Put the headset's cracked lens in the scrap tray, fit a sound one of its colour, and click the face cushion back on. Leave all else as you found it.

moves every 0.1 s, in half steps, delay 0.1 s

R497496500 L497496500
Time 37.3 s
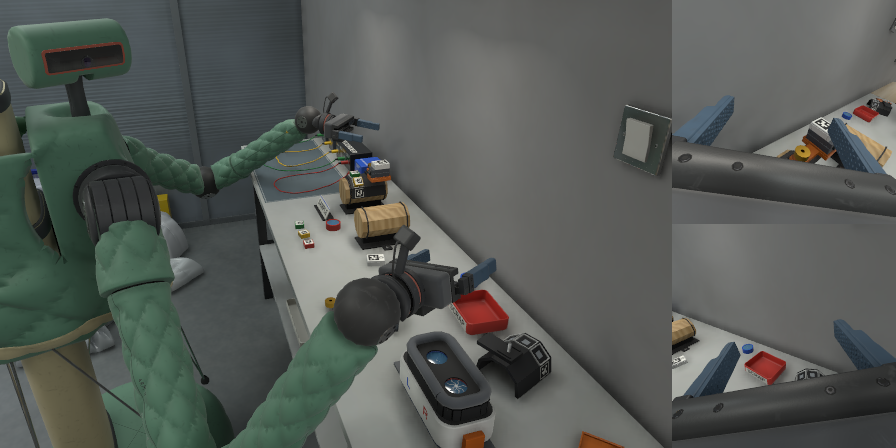C527 R545606428570507571570476433110e433704395 L522614629588507453452503412110e372676691

R497494500 L497494500
R497486503e503490500 L497488500e503492497
R497476503e501478501 L497476503e503480497
R496464501e501468501 L497466503e503468497
R497456500e503460500 L496458501e504462499
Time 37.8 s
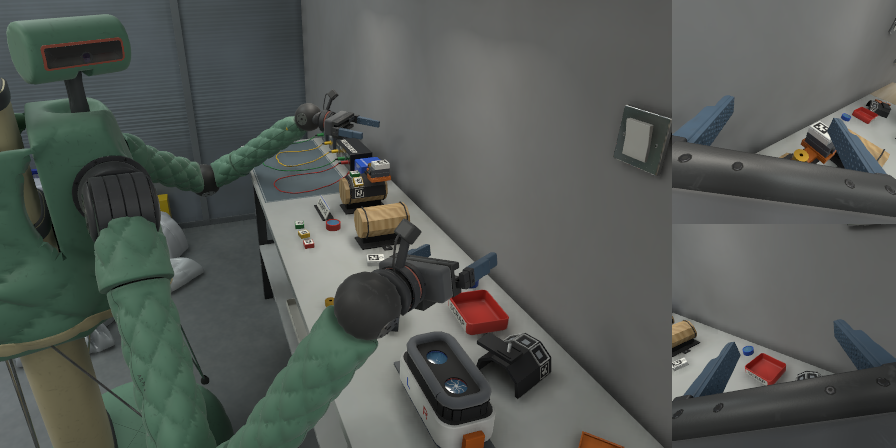C527 R545603428570507571570476433110e433702395 L522611629588507453452503412110e373674691

R497448500e506454497 L497450500e507458499
R497444500e506450495 L497444500e510454499
R497450500e503454497 L497450500e509458498
R499454501e503456500 L497454500e506458497
R497456503e501460501 L499458501e503460497
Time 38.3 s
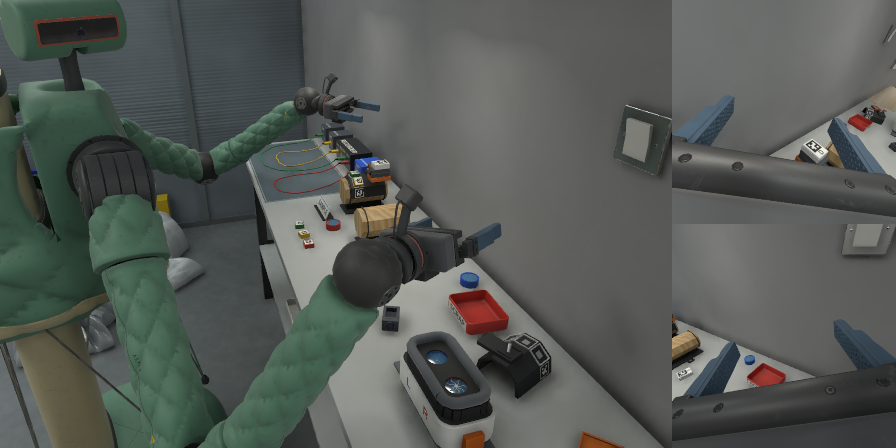C527 R545590428570507571570476433110e434690394 L522599629588507453452503412110e373662692

R496454501e503458500 L497454503e506460497
R496456501e501458501 L496456501e504462496
R497456500e501458501 L497456500e504460496
R497452500e503454500 L497452500e506456497
R497454500e501458501 L497456500e503458497
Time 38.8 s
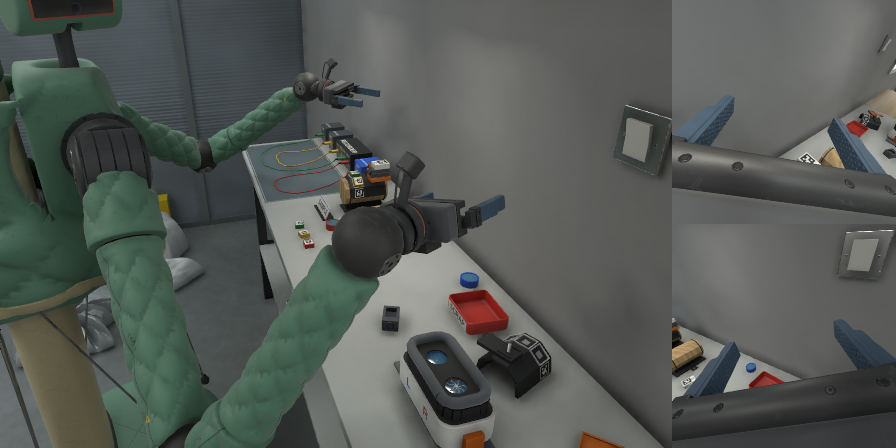C527 R545579428570507571570476433110e434679394 L522587629588507453452503412110e373651691

R496450501e503454500 L496452501e504456499
R496452501e501456499 L496454501e503458497
R496456501e501458499 L496456501e506460497
R499456501e503458500 L497456500e506462497
R499454501e503456500 L499454501e506458497
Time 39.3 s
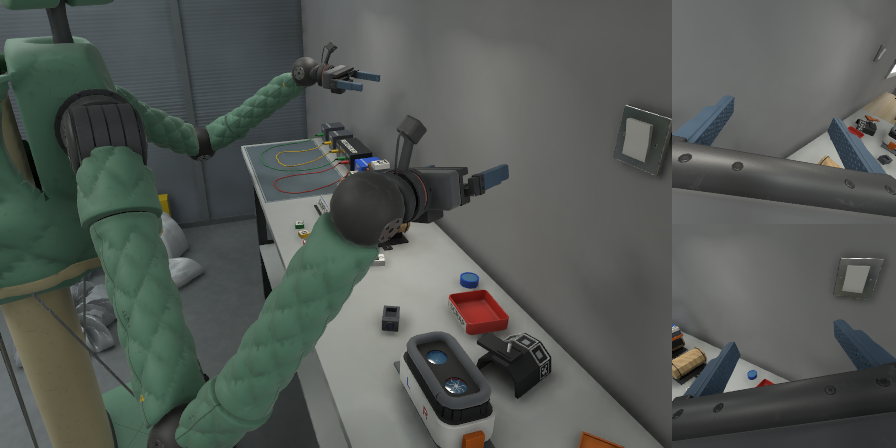C527 R545568428570507571570476433110e434667394 L522576629588507453452503412110e373640692

R497452500e503456500 L497454500e506458497
R496454501e503458500 L496456501e506460497
R496456501e503458500 L496456501e506462497
R496458501e501460501 L497460500e504462496
R497456500e501458501 L497458500e504460496
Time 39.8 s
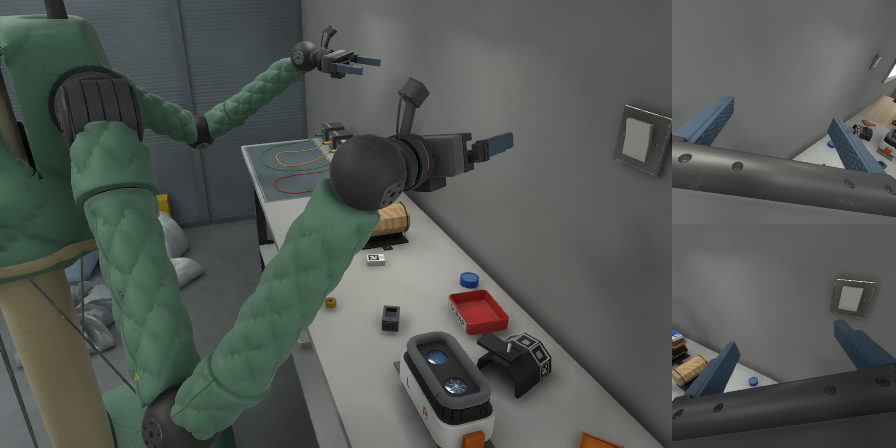C527 R545557428570507571570476433110e434656394 L522565629588507453452503412110e373628692

R497460500e500460503 L497460500e503460497
R496470501e497468505 L496470501e502466496
R496480501e498478504 L496480501e502480496
hold
hold
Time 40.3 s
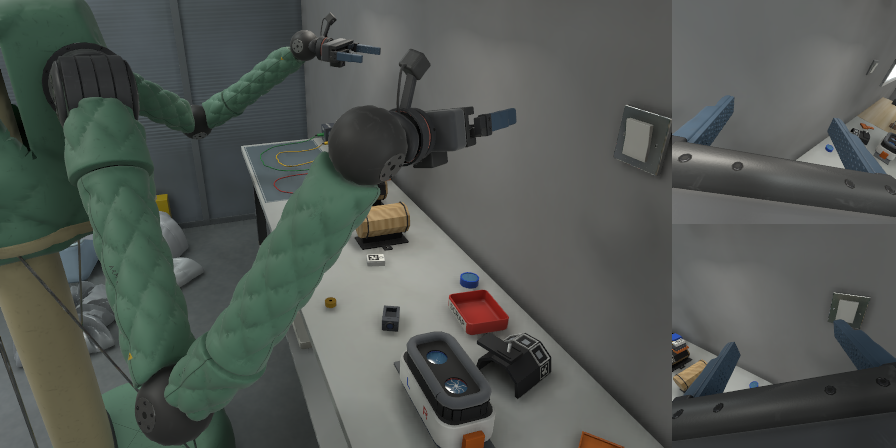C527 R545549428570507571570476433110e433647395 L522558629588507453452503412110e372619691

L499496501
hold
R496494501
B500500499
B497497491
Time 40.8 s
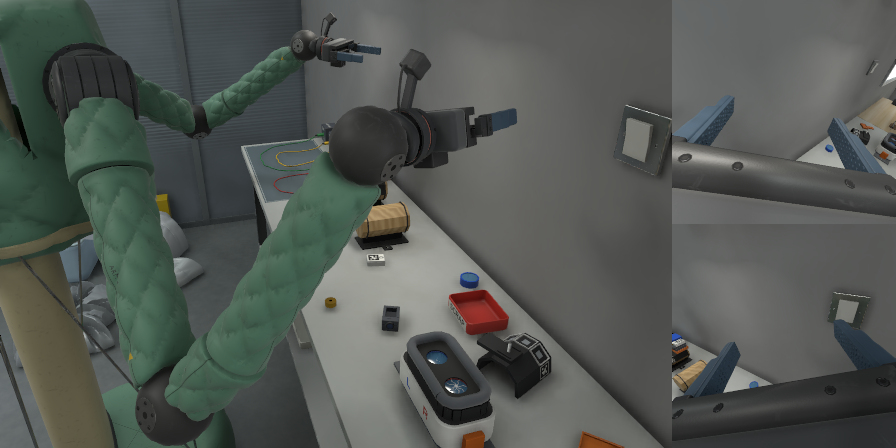C527 R545550428570507571570476433110e433647395 L522558629588507453452503412110e372619691

B492493477
B487490462
B483486449
B479483438
B476481431
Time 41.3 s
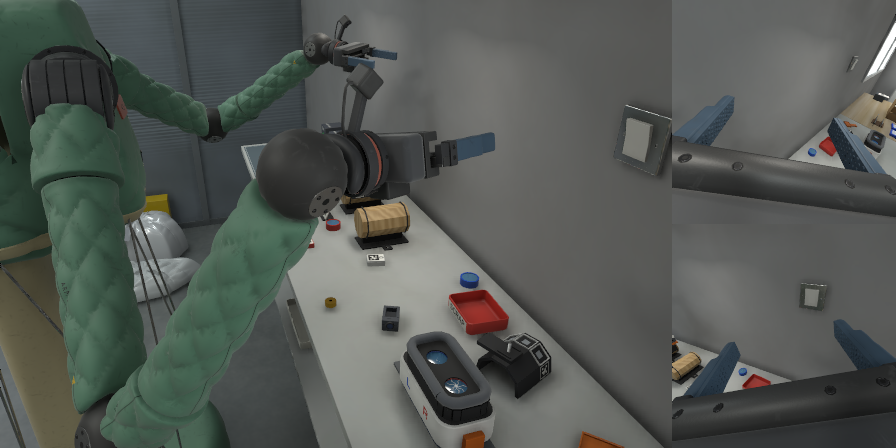C527 R528549396579507561561476424110e417647381 L531558599581507442441503419110e387619682

B475481429
B475480427
B477481431
B479483437
B483487451
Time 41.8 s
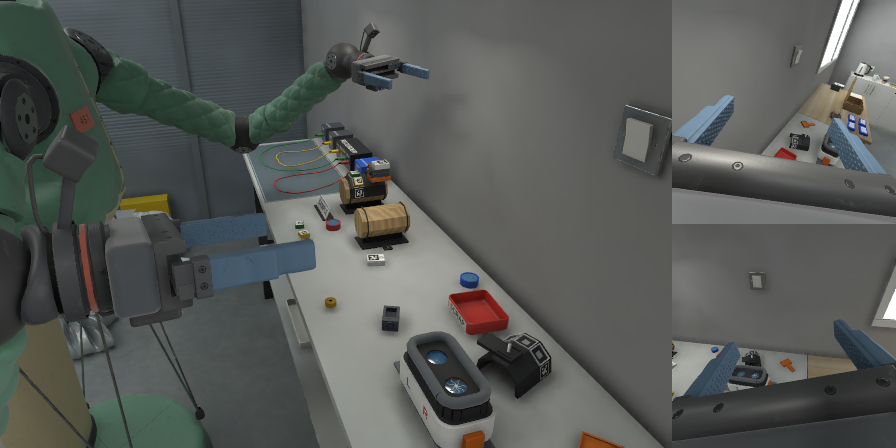C527 R482549339592507539539476411110e371647352 L537558533563507423423503437110e420619651

B487490464
B493494479
hold
hold
hold
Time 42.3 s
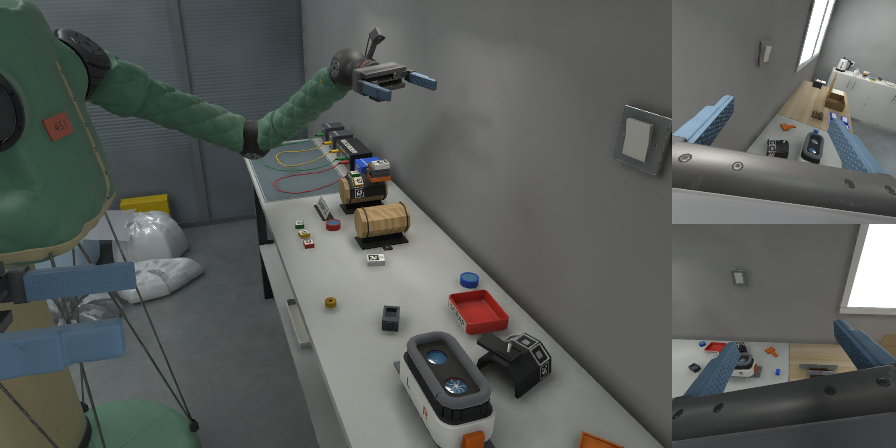C527 R463549322595507530531476408110e349647344 L536558511556507418417503444110e431619635

hold
hold
hold
hold
hold
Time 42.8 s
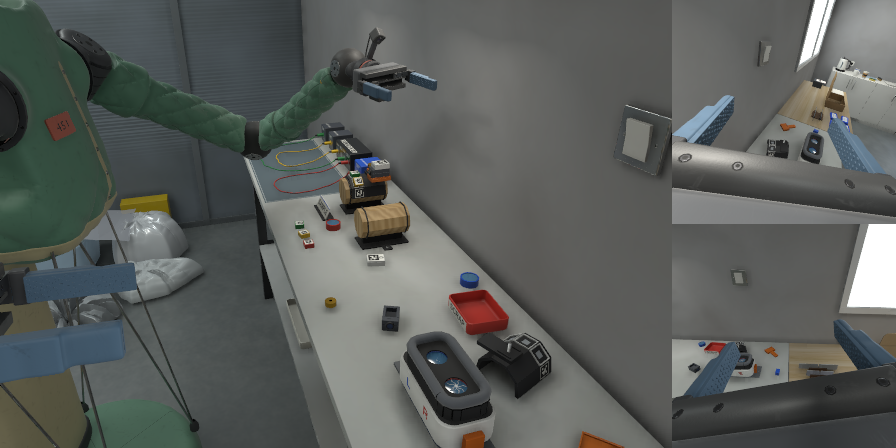C527 R463549322595507530531476408110e349647344 L535557511556507418417503444110e431619635

hold
hold
L498510482504502501500
L500524461506504502500
L502532449507504503500
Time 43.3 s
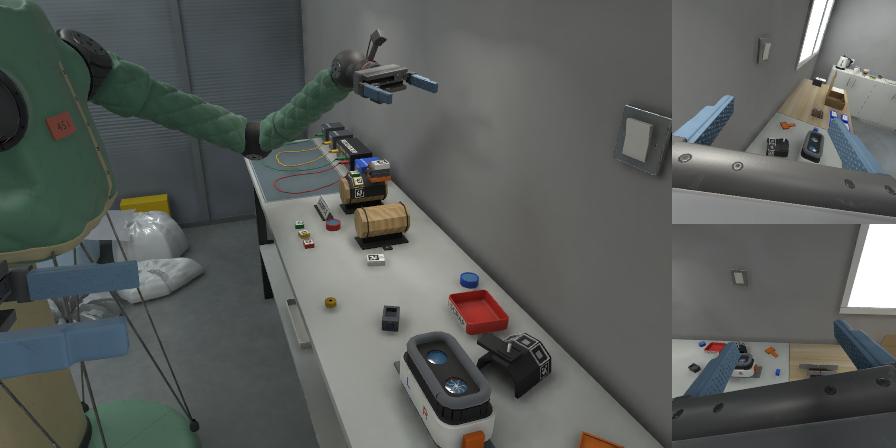C527 R463549322595507530531476408110e349647344 L536559509555509417417504445110e432619634

L504536444509504505500
L503546430512504507500
L502558415514506508500
L503564407514508508500
L504564405516508508500
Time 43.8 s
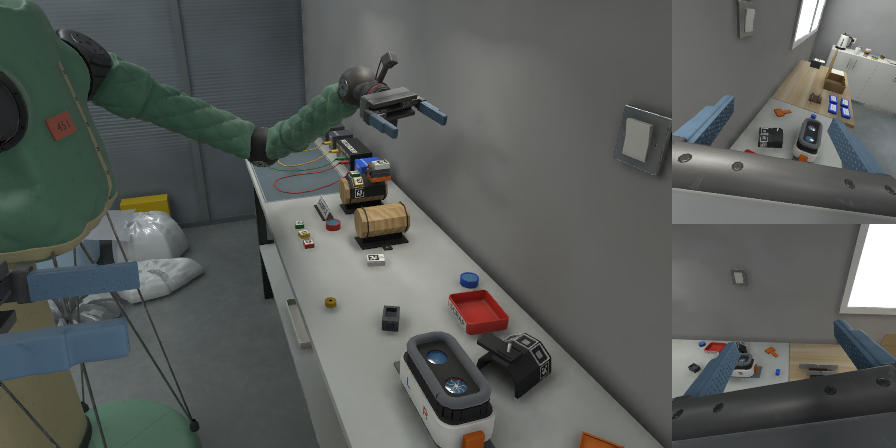C527 R463549322595507530531476408110e349647344 L537573489550520416414504449110e439621624

L503564409516508508500
L501564408516508508500
L501566408516508508500
L501566408516506508500
L498566409516506508500
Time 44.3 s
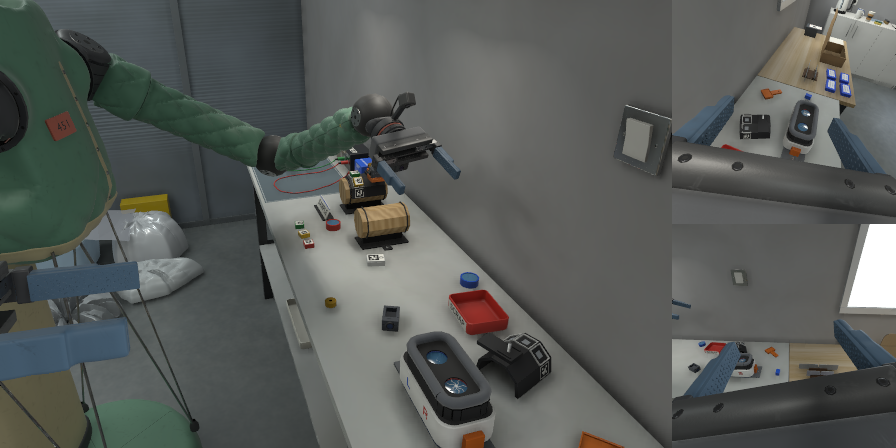C527 R464549322595507530531476408110e349647344 L539591464542536417410505457110e448622606

L497564411518508509500
L497566411518508509500
L497566411516508508500
L495566412516508508500
L494564414519508507500
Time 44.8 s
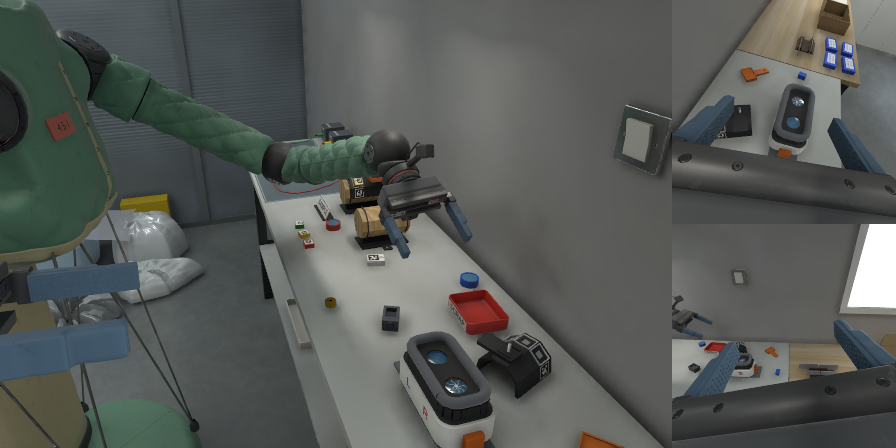C527 R464550322595507530531476408110e349647344 L539610439533552421407503464110e456620586

L491568411518508509500
L492566415518508509500
L492558424516508508500
L492548437513506505500
L490544447511506504500
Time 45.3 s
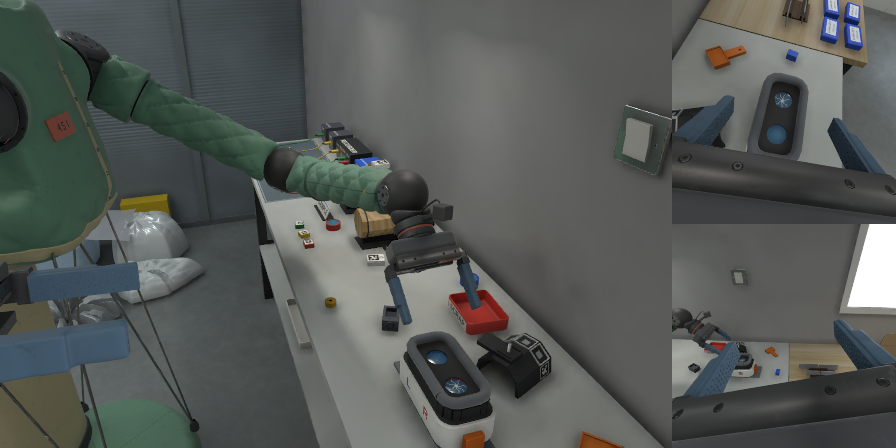C527 R464550322595507530531476408110e349647344 L538628416522566428404501472110e461617564

L492532459509504504500
L496516477506502502500
L498502495502500501500
hold
hold
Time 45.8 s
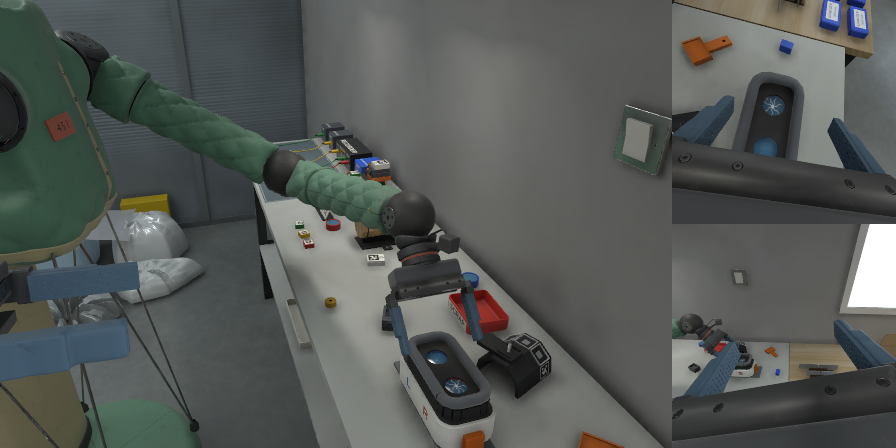C527 R464549322595507530531476408110e349647344 L537634409519571432403500474110e463615554

hold
hold
L497494501
L497492503
hold
hold
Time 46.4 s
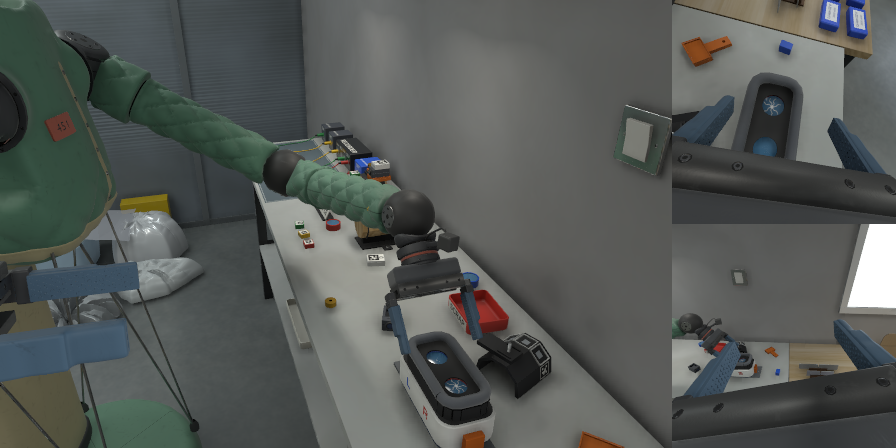C527 R463549322595507530531476408110e349647344 L537634409519571432403500474110e463615554

L497496501
hold
L500502500
L504514500
L509530499
L514550497500498500500
L514558497
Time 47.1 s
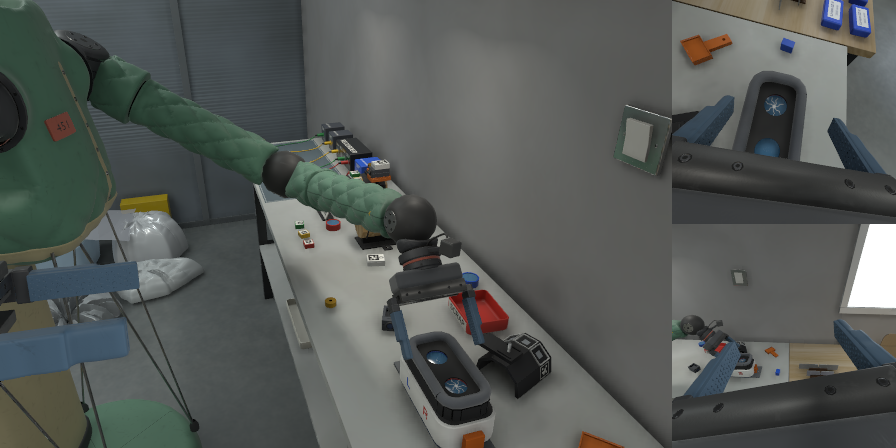C527 R463549322595507530531476408110e349647344 L538637408519571432403500474110e462616553

L507550498
L501530503
hold
L497498503500500500500
L497496501500500500468
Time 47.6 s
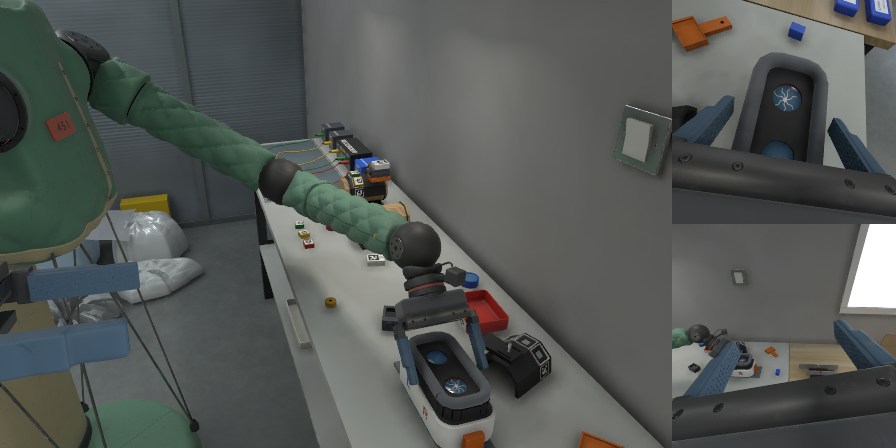C527 R464549322595507530531476408110e349647344 L540649408519571432404500473110e460619551

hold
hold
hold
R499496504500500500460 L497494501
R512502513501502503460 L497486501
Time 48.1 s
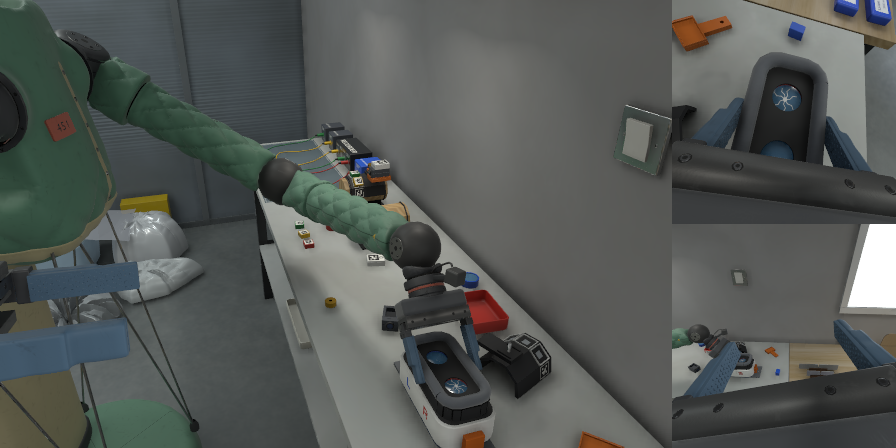C527 R464549322595507530531476408110e349647344 L540649408519571432404500473088e460619551

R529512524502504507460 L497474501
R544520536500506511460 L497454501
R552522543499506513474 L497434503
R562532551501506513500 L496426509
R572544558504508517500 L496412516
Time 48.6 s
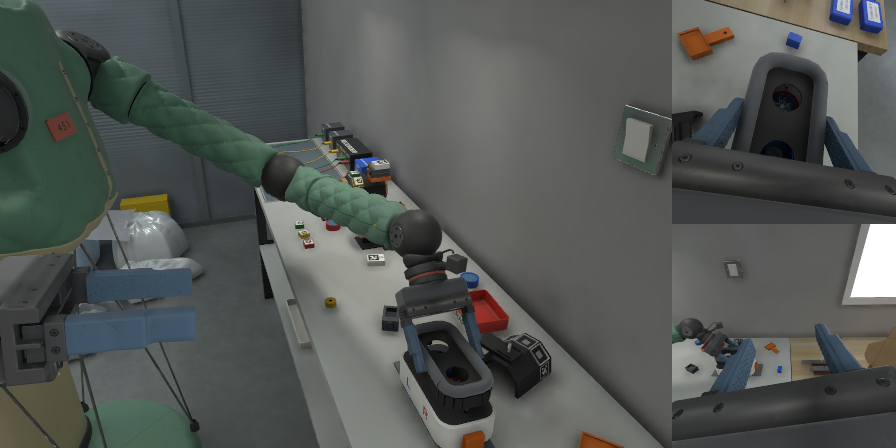C527 R473554329595514527529479407064e349645342 L540641408519571432404500473089e462616552

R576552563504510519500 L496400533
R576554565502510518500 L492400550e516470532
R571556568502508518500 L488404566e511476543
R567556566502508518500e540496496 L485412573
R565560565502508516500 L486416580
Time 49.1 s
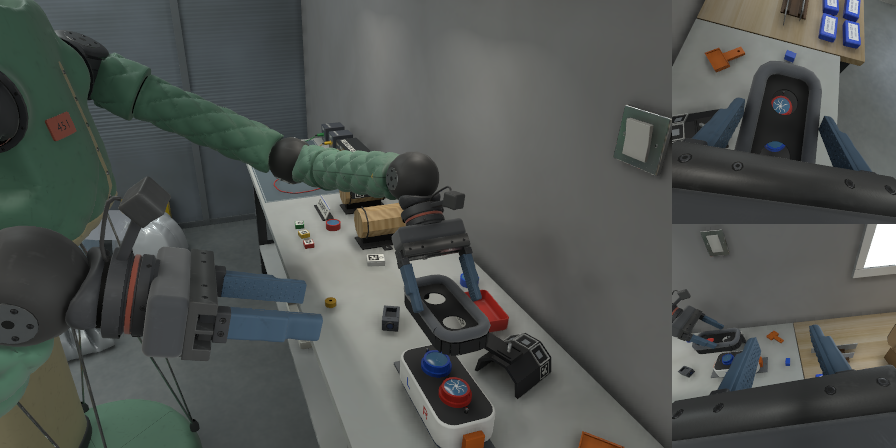C527 R493568345594528520525486404058e354642339 L539618417519571432404500473088e466608562

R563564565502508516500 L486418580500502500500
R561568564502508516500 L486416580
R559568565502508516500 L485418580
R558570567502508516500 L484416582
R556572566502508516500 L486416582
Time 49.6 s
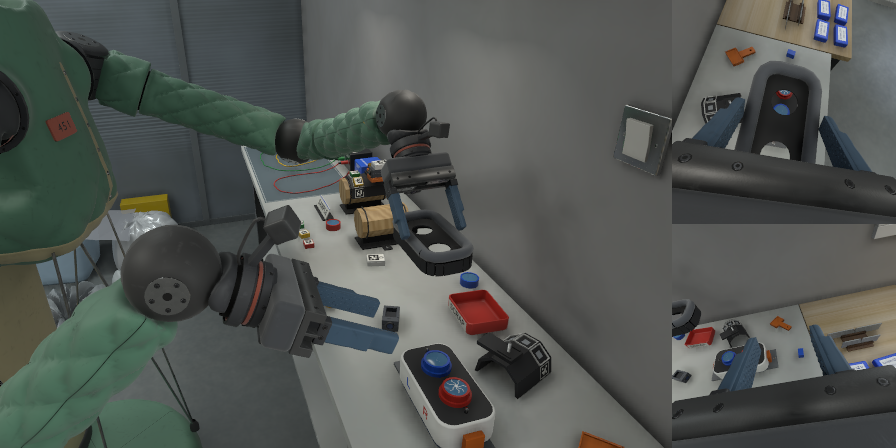C527 R512589363589543514519492402058e367644342 L535594441519571432404500473088e468599583

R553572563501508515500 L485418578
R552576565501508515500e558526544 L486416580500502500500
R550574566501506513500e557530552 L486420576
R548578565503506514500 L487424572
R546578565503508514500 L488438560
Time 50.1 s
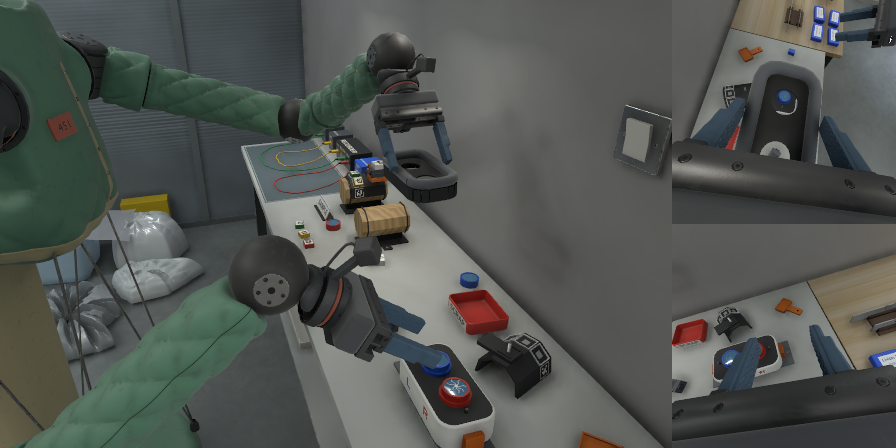C527 R526607378584554509513495401058e378648350 L532576459519571432403500474088e467592596

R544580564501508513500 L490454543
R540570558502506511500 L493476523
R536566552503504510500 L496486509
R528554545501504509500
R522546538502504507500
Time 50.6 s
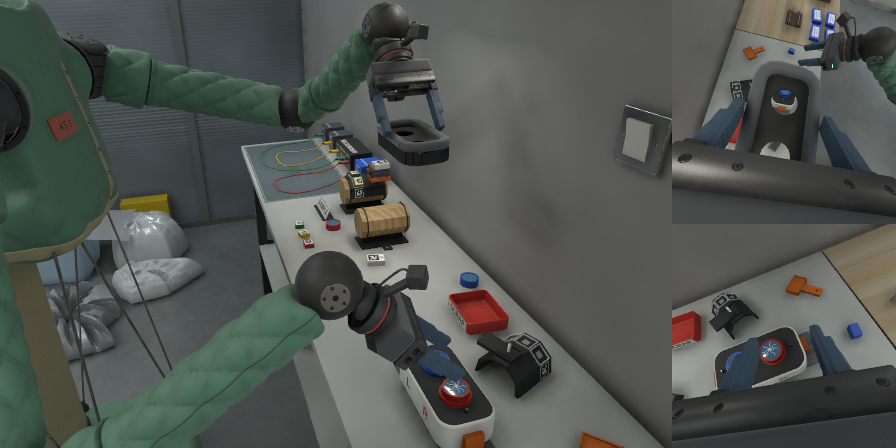C527 R538628394578563505508499400058e389655363 L531566469518571432403500474088e467588602

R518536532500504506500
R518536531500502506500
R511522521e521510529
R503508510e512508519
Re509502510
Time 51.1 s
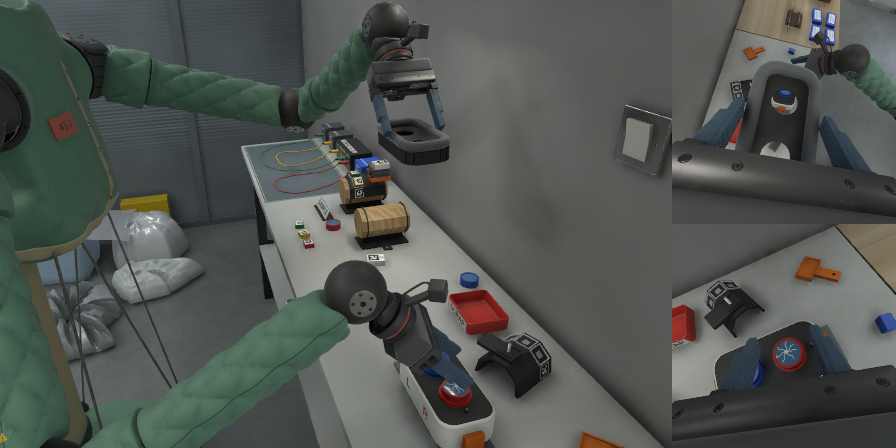C527 R543639402574567504505500400058e394658370 L531566469518571432403500474088e467588602

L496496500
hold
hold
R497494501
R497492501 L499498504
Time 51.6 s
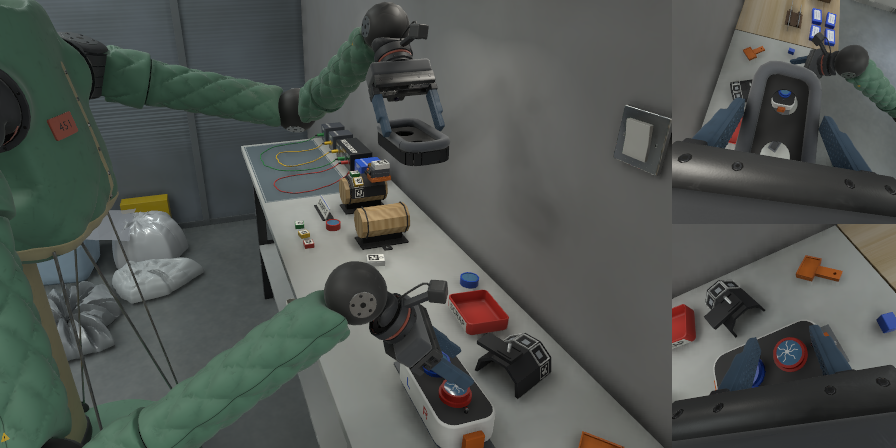C527 R543639403574567504505500400058e393658371 L531566469518571432403500474088e467588602

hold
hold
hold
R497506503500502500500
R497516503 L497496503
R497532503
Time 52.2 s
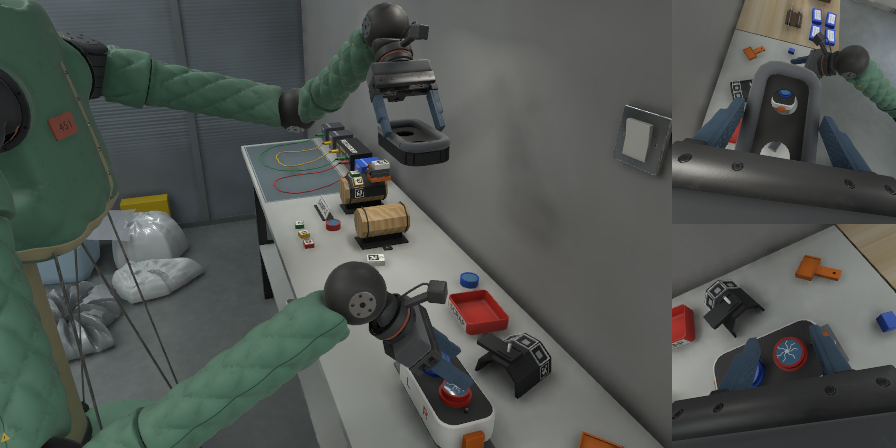C527 R543640403574567503504500400058e393658371 L531566469518571432403500474088e467588602

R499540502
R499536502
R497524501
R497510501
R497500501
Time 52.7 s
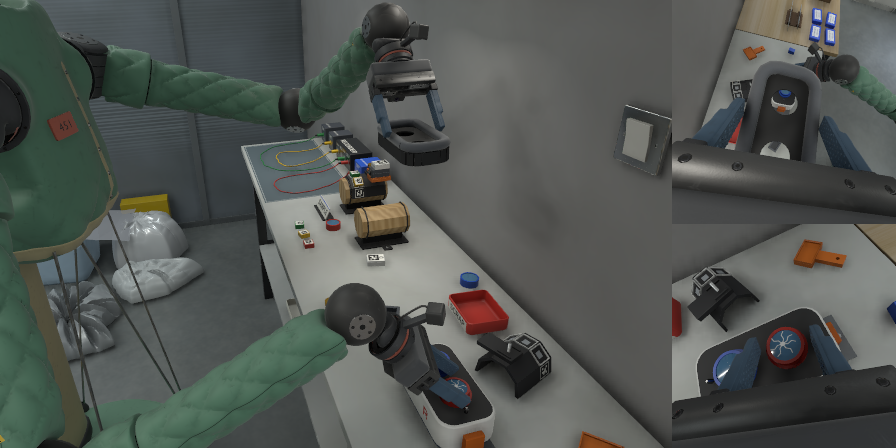C527 R543649403574567503504500400058e390661372 L531566469518571432403500474088e466588602

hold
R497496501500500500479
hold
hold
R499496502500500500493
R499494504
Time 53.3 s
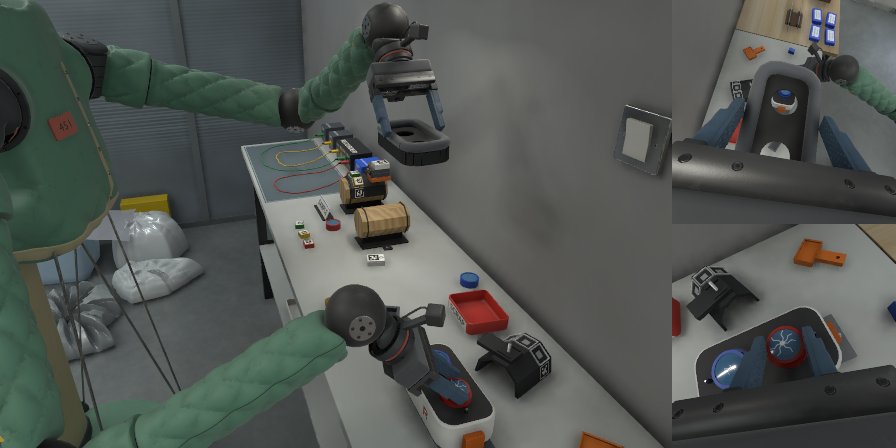C527 R543649403574567503504500400042e389661372 L531566469518571432403500474088e466588602

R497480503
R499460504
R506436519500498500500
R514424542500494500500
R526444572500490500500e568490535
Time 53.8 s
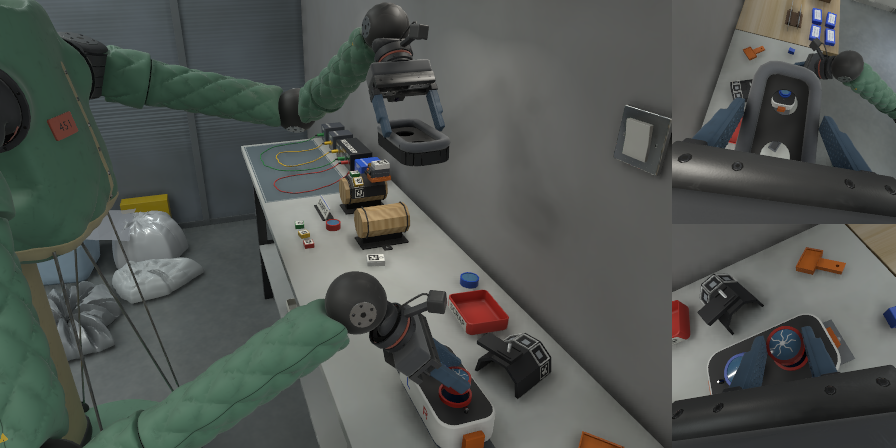C527 R544642404574567504505500400041e393659372 L531566469518571432403500474088e466588602

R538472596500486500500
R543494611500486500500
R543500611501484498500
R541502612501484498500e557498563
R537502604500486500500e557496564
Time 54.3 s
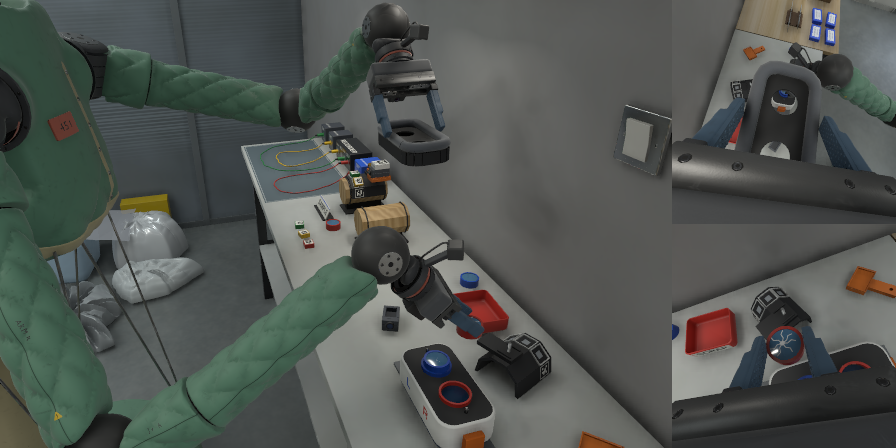C527 R554636428573567512517500401041e409657383 L531566469518571432403500474088e467588602

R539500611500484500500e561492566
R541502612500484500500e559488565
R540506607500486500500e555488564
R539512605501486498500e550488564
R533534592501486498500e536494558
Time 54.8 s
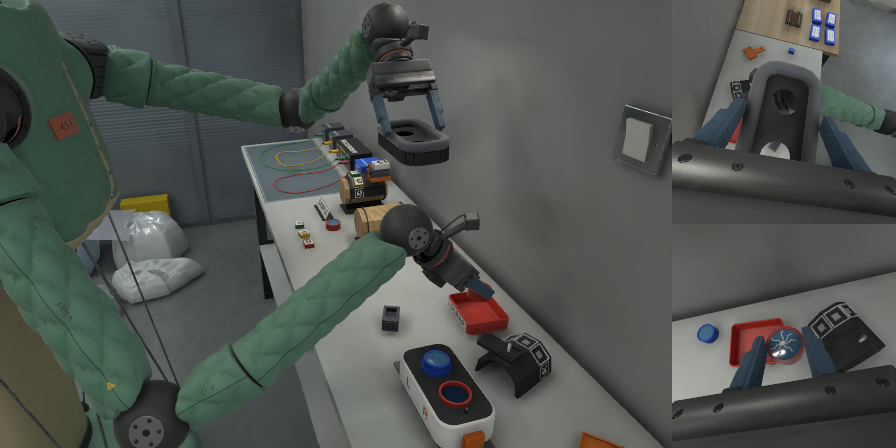C527 R565638457570568522530500405041e423655398 L531566469518571432403500474088e467588602

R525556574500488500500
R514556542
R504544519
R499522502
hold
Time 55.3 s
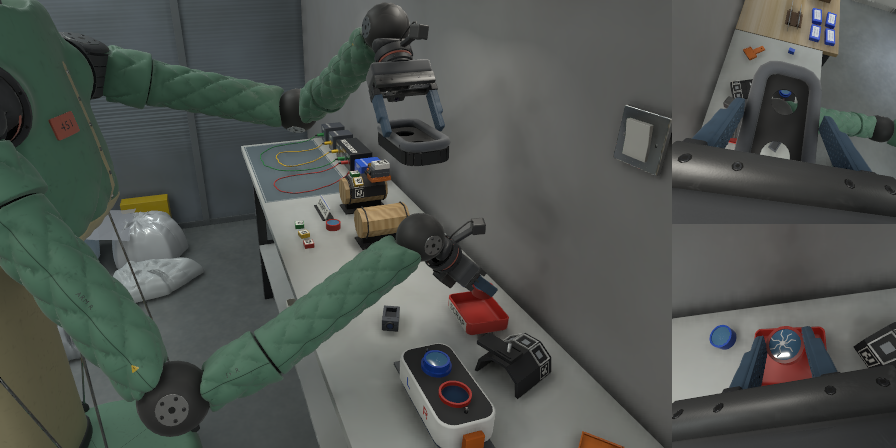C527 R572650473568568528537500407041e426656408 L531566469518571432403500474088e467588602

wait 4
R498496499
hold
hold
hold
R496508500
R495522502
